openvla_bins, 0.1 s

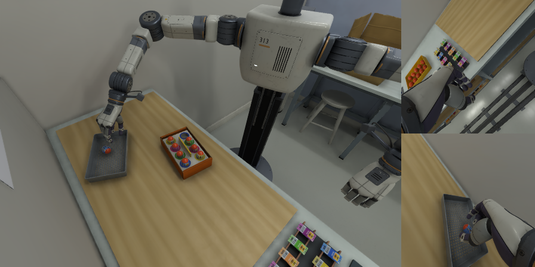R -355 11 794, -8 76 65, -39 57 -72, 25, tips 15 19 125, 15 75 125, 6 43 74, -10 41 66, -22 39 60. L 482 180 604, 26 56 79, 84 -54 11, 18, tips 15 -30 124, 21 -63 126, 4 -63 125, -13 -64 122, -28 -66 109. Base. Camera 688, 2 -70 -71

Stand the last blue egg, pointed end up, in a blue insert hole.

118 130 130 117 142 123 66 128 128 128 128 128 128 128 128 128 128 128 128 128 128 128 128 128 128 128 128 128 48 128 128 128 128 128 128 128 128 128 128 128 128 128 128 128 128 128 128
